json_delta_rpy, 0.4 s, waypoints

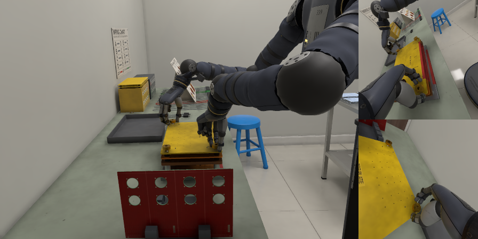R 566 -226 109, 0 -1 -100, 79 61 -1, 31, tips 15 24 124, 23 70 126, 7 70 125, -10 40 66, -22 38 59. L 406 49 110, 0 0 -100, -30 96 1, 31, tips 15 -24 124, 24 -70 126, 6 -70 126, -10 -40 66, -21 -39 59. Base. Camera 456 884 448, 7 -95 -29, -100 -6 -5

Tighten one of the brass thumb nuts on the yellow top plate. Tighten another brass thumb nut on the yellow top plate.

{"right": {"position": {"x": -0.2, "y": -0.9, "z": 0.4}, "rotation": {"roll": 0.5, "pitch": 0.5, "yaw": 43.1}, "grip": 0.32, "thumb": {"thumb_x": 0.1, "thumb_y": -0.2, "thumb_z": 0.0}, "index": {"index_x": 0.0, "index_y": 0.2, "index_z": 0.0}, "ring": {"ring_x": -0.1, "ring_y": 0.2, "ring_z": -0.4}, "little": {"little_x": 0.7, "little_y": 0.3, "little_z": -0.6}}, "left": {"position": {"x": 1.9, "y": 0.5, "z": 0.3}, "rotation": {"roll": -0.2, "pitch": -0.5, "yaw": 43.4}, "grip": 0.33, "thumb": {"thumb_x": -0.1, "thumb_y": -0.1, "thumb_z": 0.0}, "index": {"index_x": 0.0, "index_y": -0.1, "index_z": 0.0}, "middle": {"middle_x": -0.8, "middle_y": 0.8, "middle_z": 0.1}, "ring": {"ring_x": 0.0, "ring_y": 0.1, "ring_z": -0.1}, "little": {"little_x": 0.3, "little_y": 0.0, "little_z": -0.3}}}
